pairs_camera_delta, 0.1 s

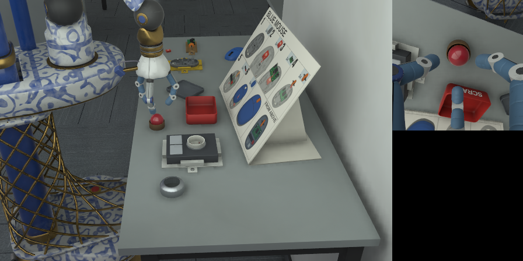R -112 -76 1253, 2 83 55, 16 -55 82, 53, tips 0 -35 146, 30 17 146, -30 17 147. Base. Camera 701, -1 -84 -55

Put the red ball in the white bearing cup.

position x=+0 y=+4 z=+3 grip=-1 thumb thumb_x=+0 thumb_y=+0 thumb_z=+0 index index_x=+1 index_y=+1 index_z=+0 middle middle_x=+0 middle_y=+0 middle_z=+0 | base forward=+0 left=+0 turn_left=+0.0
